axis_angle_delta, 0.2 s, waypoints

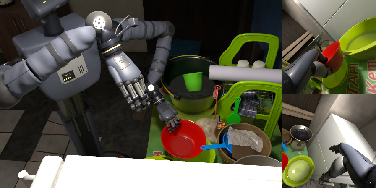R 524 38 1458, 0 0 -100, 100 0 0, 96, tips 15 -12 123, 21 106 124, 4 106 125, -13 107 122, -28 104 102. L 388 288 955, 38 1 -92, -91 16 -38, 0, tips 16 -36 125, 21 -49 125, 5 -48 123, -12 -47 122, -27 -59 108. Camera 1044 -268 2016, -62 39 -68, 61 79 -10

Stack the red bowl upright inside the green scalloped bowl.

right position: 0.0 0.0 0.0
left position: 0.7 1.2 -1.8; rotation: -0.09 -0.53 0.85 5.9; thumb: 0.3 -3.5 -1.7; index: -0.3 2.0 -1.0; middle: 0.0 0.3 -0.2; ring: 0.1 0.4 -0.2; little: 0.0 0.0 0.0
